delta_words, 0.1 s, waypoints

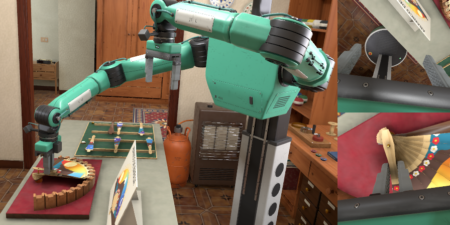R -403 596 1215, -1 100 0, 18 0 98, 15. L -8 212 1083, 0 100 0, -67 0 75, 110. Base. Camera 672, 2 27 96, 100 -7 0

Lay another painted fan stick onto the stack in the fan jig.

R down 10 tipaway 0 close 15 L right 0 tipaway 0 B500500500
